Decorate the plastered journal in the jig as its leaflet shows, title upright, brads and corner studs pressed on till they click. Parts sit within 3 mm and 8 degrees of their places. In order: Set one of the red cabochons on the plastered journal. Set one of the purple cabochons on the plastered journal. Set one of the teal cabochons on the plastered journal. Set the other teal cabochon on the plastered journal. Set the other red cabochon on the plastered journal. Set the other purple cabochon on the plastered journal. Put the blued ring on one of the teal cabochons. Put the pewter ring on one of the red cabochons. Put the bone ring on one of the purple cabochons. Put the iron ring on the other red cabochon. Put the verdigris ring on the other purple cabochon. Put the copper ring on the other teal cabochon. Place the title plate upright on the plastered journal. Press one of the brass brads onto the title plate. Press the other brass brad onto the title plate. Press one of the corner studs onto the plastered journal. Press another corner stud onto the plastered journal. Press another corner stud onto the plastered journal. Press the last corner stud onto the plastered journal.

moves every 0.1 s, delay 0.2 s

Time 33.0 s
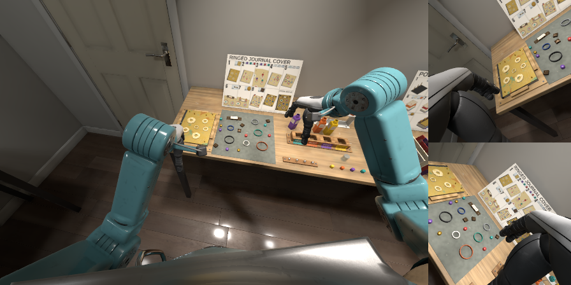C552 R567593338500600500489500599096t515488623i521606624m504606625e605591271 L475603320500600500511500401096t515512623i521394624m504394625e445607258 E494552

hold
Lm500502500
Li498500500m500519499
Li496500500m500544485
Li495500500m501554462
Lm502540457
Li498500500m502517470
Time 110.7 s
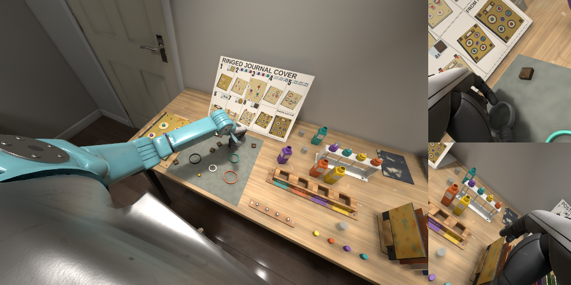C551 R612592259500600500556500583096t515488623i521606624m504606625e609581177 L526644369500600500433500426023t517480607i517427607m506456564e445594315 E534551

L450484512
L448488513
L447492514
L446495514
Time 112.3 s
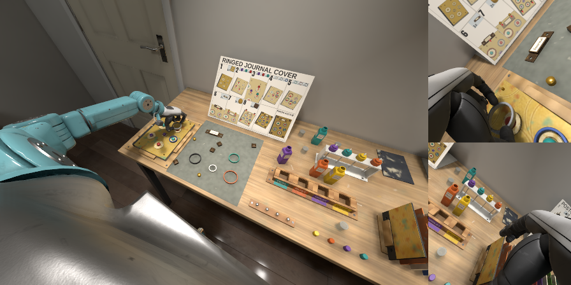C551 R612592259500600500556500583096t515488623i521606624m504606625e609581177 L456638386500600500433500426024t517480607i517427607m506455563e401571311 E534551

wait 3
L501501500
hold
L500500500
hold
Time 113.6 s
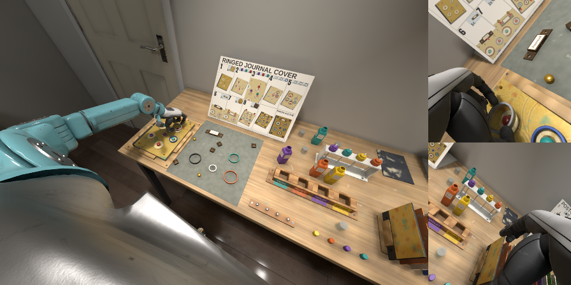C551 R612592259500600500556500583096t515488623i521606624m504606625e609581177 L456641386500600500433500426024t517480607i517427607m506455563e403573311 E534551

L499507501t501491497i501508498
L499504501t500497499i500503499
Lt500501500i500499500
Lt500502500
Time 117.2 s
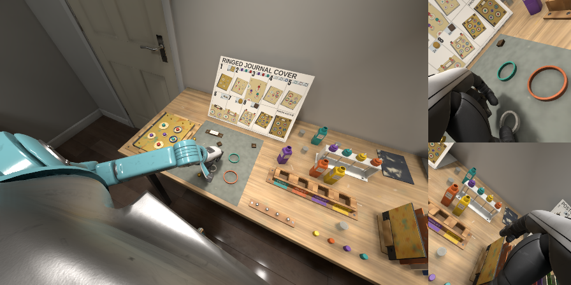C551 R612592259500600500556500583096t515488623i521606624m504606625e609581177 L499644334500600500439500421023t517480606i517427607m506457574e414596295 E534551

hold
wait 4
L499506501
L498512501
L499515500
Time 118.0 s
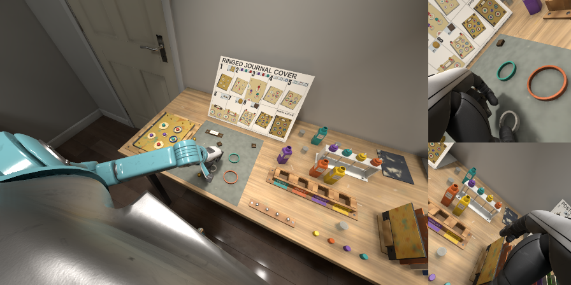C551 R612592259500600500556500583096t515488623i521606624m504606625e609581177 L499645335500600500439500420023t517480606i517427607m506457574e414596295 E534551

L499513499
L500508499
L500503500
hold
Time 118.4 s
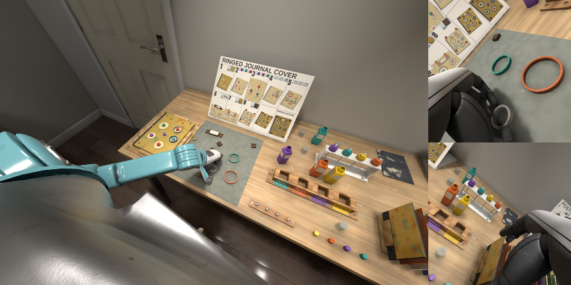C551 R612592259500600500556500583096t515488623i521606624m504606625e609581177 L499650334500600500439499421023t517480606i517427607m506457574e414597294 E534551

Lt500497500i500503500
Lt500495500i500505500
hold
Li501505500
Lt500501500i500501500
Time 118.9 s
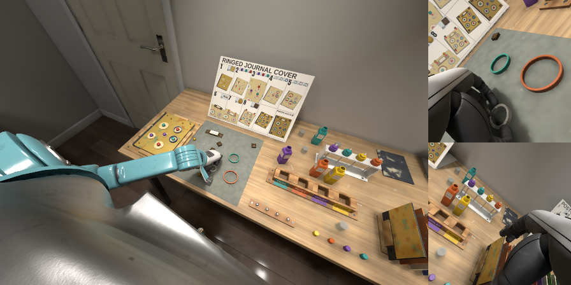C551 R612592259500600500556500583096t515488623i521606624m504606625e609581177 L499650334500600500439500421018t517476606i517430607m506457574e414597294 E534551

Lt501497499i501505498m500500498
Lt501491497i501508496m500500497
Lt501490497i502509496m500500497
Lt501489496i502511496m500500497
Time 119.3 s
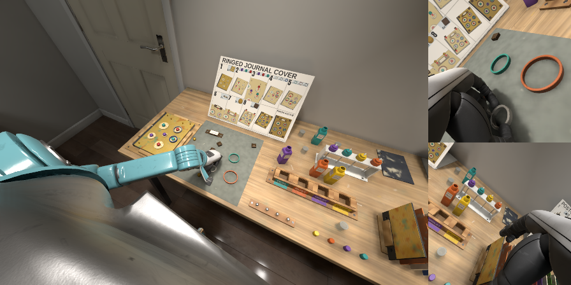C551 R612592259500600500556500583096t515488623i521606624m504606625e609581177 L499650335500600500439500421017t517476606i517432607m506457573e414597294 E534551

Lt501488496m500500497
Lm500500497
Lm500500497
hold
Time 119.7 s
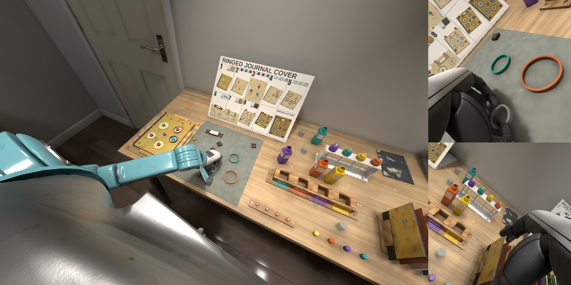C551 R612592259500600500556500583096t515488623i521606624m504606625e609581177 L499650334500600500439500421016t517475607i518432608m506457569e414597294 E534551

Li502512495m500500497
L500497500
L500491500m500500497
L497484503
L492479507e490488510
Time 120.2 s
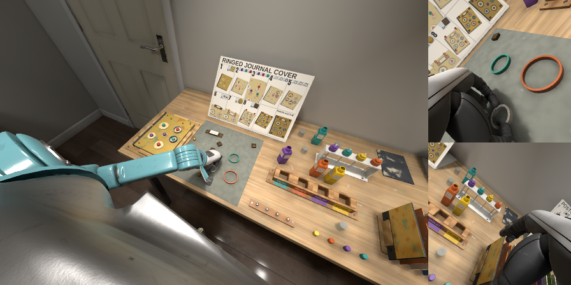C551 R612592259500600500556500583096t515488623i521606624m504606625e609581177 L499649334500600500439500421016t517475607i518432608m506456565e414597294 E534551

L483477514m500499499e482480513
L471478522e474471514
L462481528e468463513
L459485531e468459511
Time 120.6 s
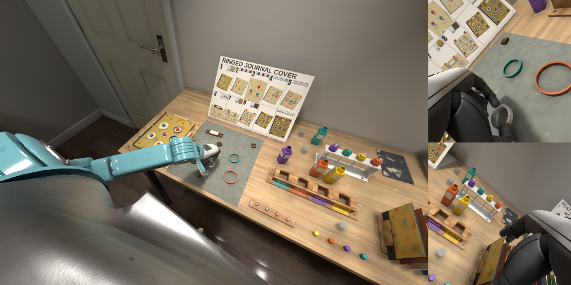C551 R611592257500600500555500584096t515488623i521606624m504606625e610580175 L492640335500600500441500420017t517475607i518432608m506456563e406589294 E534551

L458490533e471457510
L457494533
L456496533
L456497533
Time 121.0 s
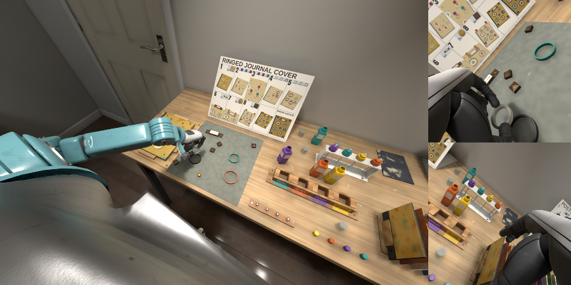C551 R612592259500600500556500583096t515488623i521606624m504606625e609581177 L477635352500600500439500421017t517475607i518432608m506456563e395572303 E534551

L456499533
L457502534
L458504533
L460505531
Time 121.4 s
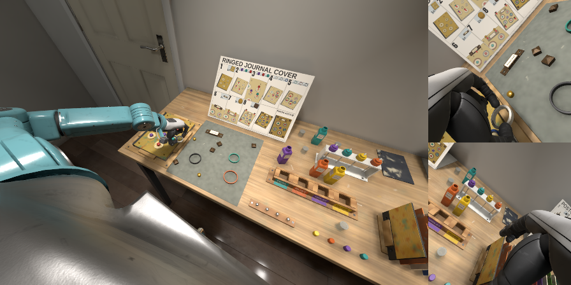C551 R612592259500600500556500583096t515488623i521606624m504606625e609581177 L459634365500600499439500421017t517475607i518433608m506456563e391555307 E534551

L467507525501499500500
L478510517
L489510508
L496505503
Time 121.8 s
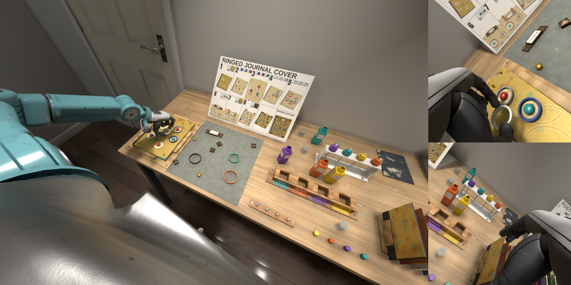C551 R612592259500600500556500583096t515488623i521606624m504606625e609581177 L444636377500600500440500420017t517476607i518433608m506456563e391553309 E534551

L499501501
hold
hold
L500505500
L500510499
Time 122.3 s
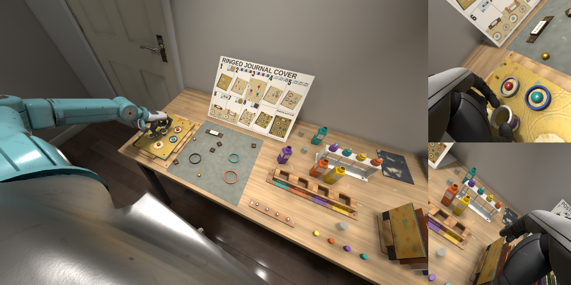C551 R612592259500600500556500583096t515488623i521606624m504606625e609581177 L442638379500600500440500420017t517476607i518433608m506456563e391554309 E534551

L500512499
L500511500
L500509500
L499507500t501491496i501508497
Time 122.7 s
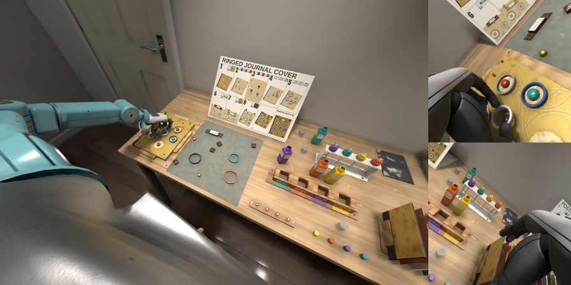C551 R612592259500600500556500583096t515488623i521606624m504606625e609581177 L442642378500600500440500420017t517476607i518433608m506456563e392559308 E534551

L499504501t500497499i500503499
Lt500501500i500499500
Lt499502500
Lt499503500i500498500
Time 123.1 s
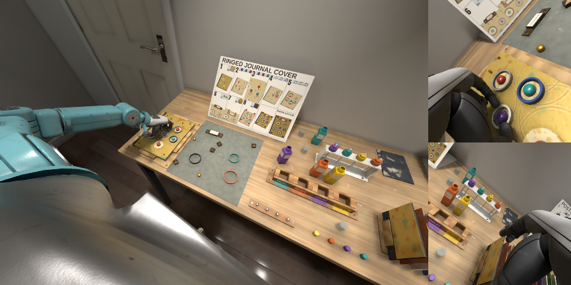C551 R612592259500600500556500583096t515488623i521606624m504606625e609581177 L442644379500600500440500420017t518476607i518432608m506456563e393561307 E534551

Lt500503500i500497500
Lt500503500i500496500
Lt500501500i499497500m500501505
Lm500500506
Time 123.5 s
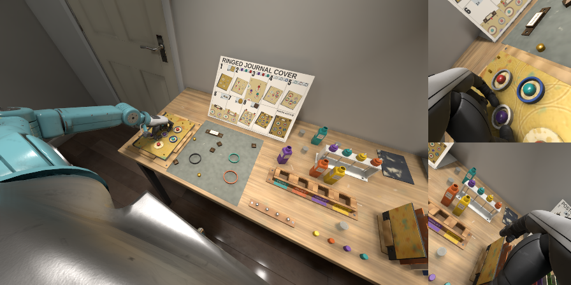C551 R612592259500600500556500583096t515488623i521606624m504606625e609581177 L442645379500600500440500420022t517479607i518429608m506456563e393561307 E534551

L500499500m500500506
Lm500500506
L500499500m500501505
hold
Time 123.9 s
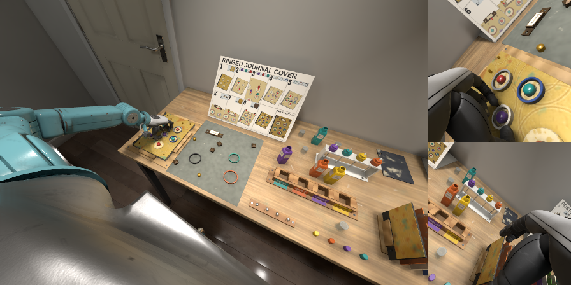C551 R612592259500600500556500583096t515488623i521606624m504606625e609581177 L442644379500600500440500420023t517480607i517427608m506456571e393561307 E534551

hold
L500496500
L500491500
L501486499
L504484496t499502500i499497500
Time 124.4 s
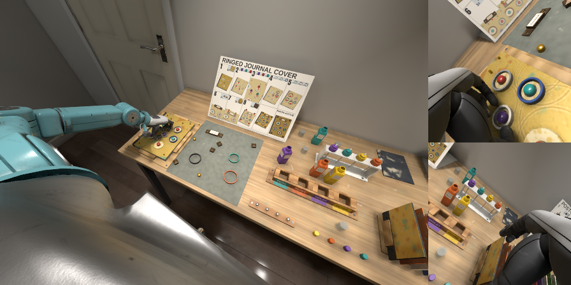C551 R612592259500600500556500583096t515488623i521606624m504606625e609581177 L442643379500600500440500420022t517480607i517427608m506457574e392559308 E534551

L513483489t498508503i498492503
L523484481t499509506i499490507
L533488473499501500500t499507505i499493506
L538491469
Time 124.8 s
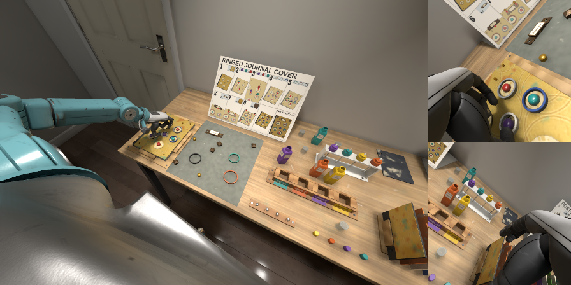C551 R612592259500600500556500583096t515488623i521606624m504606625e609581177 L445637376500600501440500420030t516484609i516422610m506457574e391551309 E534551

L540495467t499501502
L539498467t500501501
L540501468
L539505469
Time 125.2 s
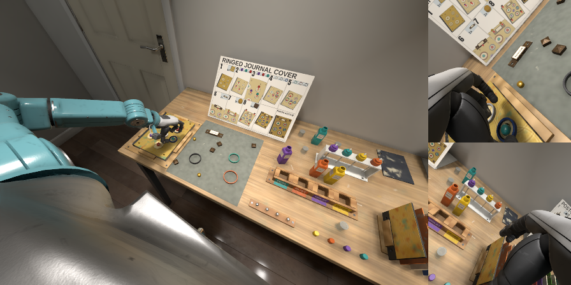C551 R611592257500600500555500583096t515488623i521606624m504606625e610580175 L458633358500600500441500420038t515489613i515417614m506457574e389557301 E534551

L536512471
L530517475
L520518484
L511516492
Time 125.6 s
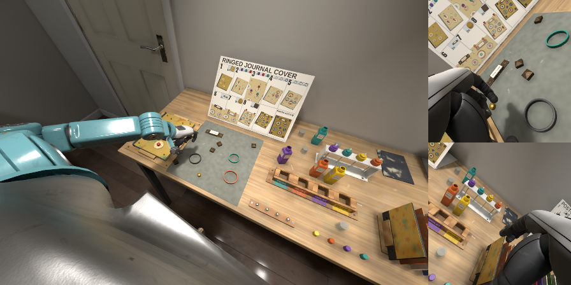C551 R612592259500600500556500583096t515488623i521606624m504606625e609581177 L476637350500600500439500421038t515490614i515417614m506457574e396575302 E534551

L504510497
hold
hold
L499505499
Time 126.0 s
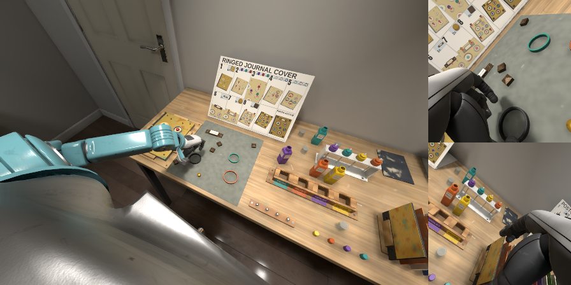C551 R612592259500600500556500583096t515488623i521606624m504606625e609581177 L480642347500600500439500421038t515490614i515417614m506457574e399580300 E534551

L498510498
L499511497
L500510498
L500509500
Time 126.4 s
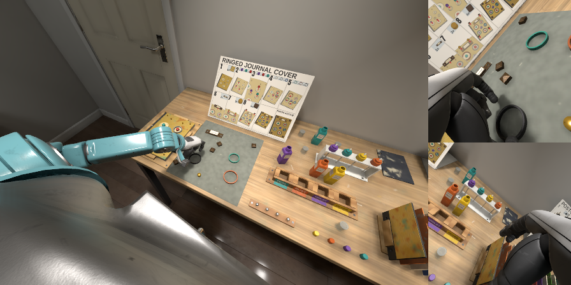C551 R612592259500600500556500583096t515488623i521606624m504606625e609581177 L480644346500600500439500421038t515490614i515417614m506457574e399581299 E534551

L499509501t500497497i500503496
L500507500t501494493i501505493
L500505500i501505494
L500503500t501496496i501504497
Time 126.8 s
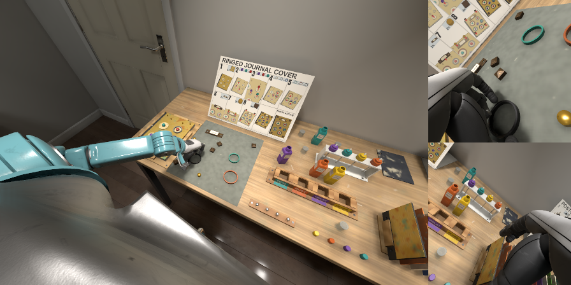C551 R612592259500600500556500583096t515488623i521606624m504606625e609581177 L480648346500600500439500421035t515488612i515419612m506457574e400583298 E534551

L500501500t500495499i500504500
Lt500498500i500502499
Lt500496499i501504498m500499498
Lt500495499i501505498m500500497
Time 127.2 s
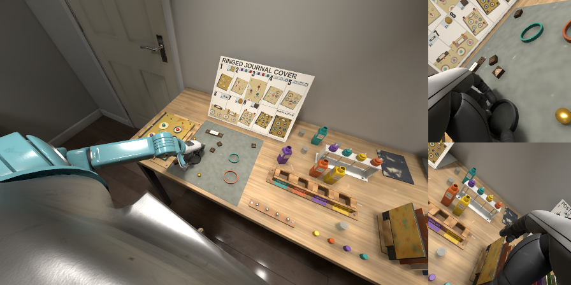C551 R612592259500600500556500583096t515488623i521606624m504606625e609581177 L480649346500600500439500421029t516484607i516422608m506457574e400584298 E534551

Lt500494498i501507498m500500497
Lt500493498i501508498m500500497
L500497500i501509498m500500497
L500492500i501510498m500500497
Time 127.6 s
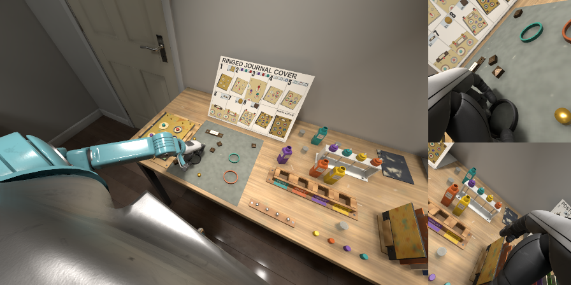C551 R612592259500600500556500583096t515488623i521606624m504606625e609581177 L480649346500600500439500421029t516483607i516421608m506457571e400584298 E534551

L498484501t499492498
L495478503i502511497m500499498
L484475507
L471475511t500490497i502512496m500499498
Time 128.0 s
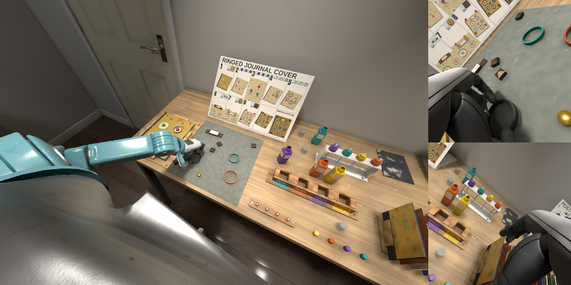C551 R612592259500600500556500583096t515488623i521606624m504606625e609581177 L479645346500600500439500421029t517483607i516421608m506456567e398580299 E534551

L466479513
L470486512t500489497i502514496m500500498
L474493510500499500500e490456510
L476495510e494461509
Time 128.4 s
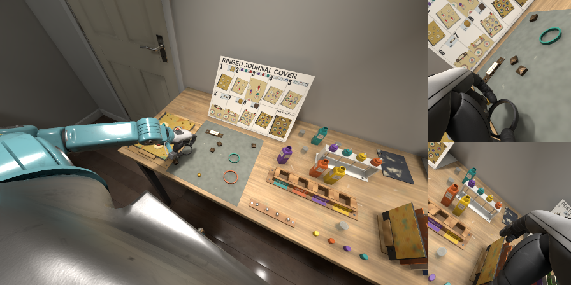C551 R612592259500600500556500583096t515488623i521606624m504606625e609581177 L468635351500600500439500421029t517482607i516421608m506455565e390561303 E534551

L473496511500500500500e493475499
L467498513e489492485
L461500514e488502478
L459502516t500488496i502514495m500499499e490506479
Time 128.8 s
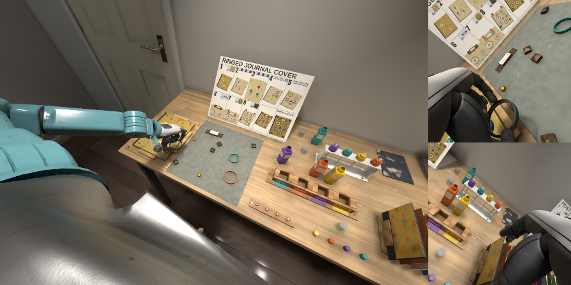C551 R611592257500600500555500584096t515488623i521606624m504606625e610580175 L455633351500600500441500420029t517483607i516421608m506455564e385551297 E534551

L461506516e494507485
L471510512e497508490
L482511507e500509495
L491508502e500506497
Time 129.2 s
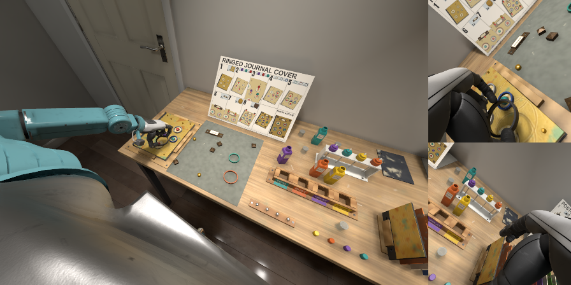C551 R612592259500600500556500583096t515488623i521606624m504606625e609581177 L441635362500600500439500420030t517482607i516421608m506455563e383553296 E534551

Le500502499
L500500500
hold
hold
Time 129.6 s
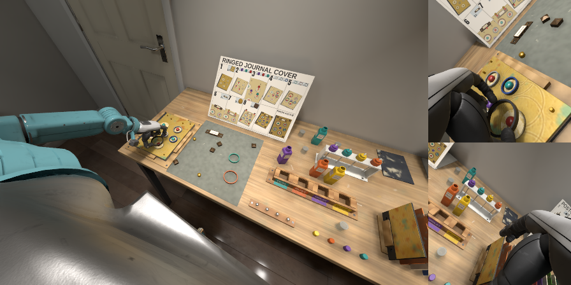C551 R612592259500600500556500583096t515488623i521606624m504606625e609581177 L438638363500600500439500420030t517482607i516421608m506455563e383555295 E534551

L501506500
L500511499
L500512499
L500511499
L500509500
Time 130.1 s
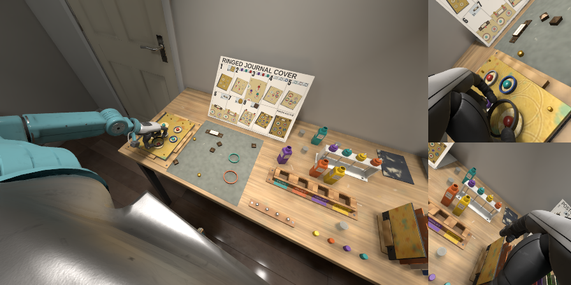C551 R612592259500600500556500583096t515488623i521606624m504606625e609581177 L438641363500600500439500420030t517482607i516421608m506455563e384555296 E534551

L500508500t499491498i501511497
Lt500497499i501504499
L500502500t500501500i500499501
Li500498502
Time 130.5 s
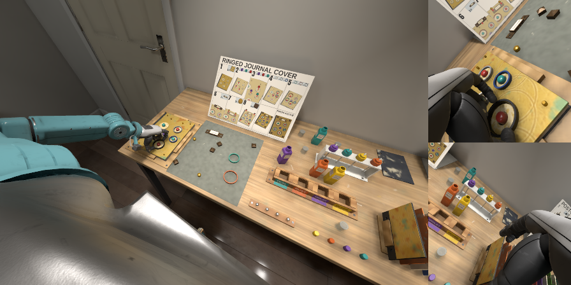C551 R612592259500600500556500583096t515488623i521606624m504606625e609581177 L438644362500600500439500420030t517483607i516422608m506455563e385556297 E534551

Lt500502501i499497504
Lt500503502i500497505
Lt499505505i500497506
L500500500t499503504i500497505
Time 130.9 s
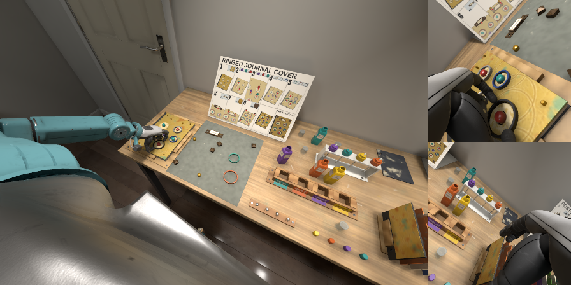C551 R611592257500600500555500583096t515488623i521606624m504606625e610580175 L436644358500600500441500419033t517485608i516419612m506455563e384556292 E534551

Li500495504
Li500494503
L499502499i499493502
Li499492502
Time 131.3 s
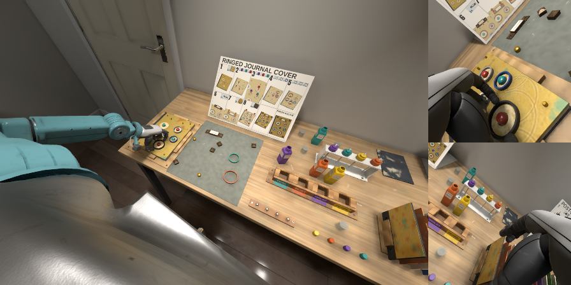C551 R611592257500600500555500583096t515488623i521606624m504606625e610580175 L436643358501600501441501419036t516488612i516420616m506455563e384556292 E534551

hold
Li500493502
Li500493501
Li500493501
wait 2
L499499500
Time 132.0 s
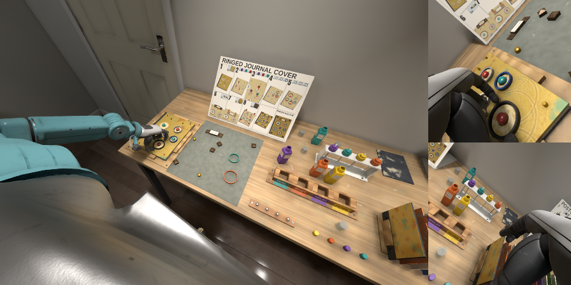C551 R611592257500600500555500583096t515488623i521606624m504606625e610580175 L436643358501600501441501419038t516488612i516416617m506455563e384556291 E534551

L500494500
L502489500i499497500
L506485499t499499498i499504496m500502511
L518485496t499499500i499506500
L531487494t500494499i501510500m500501507
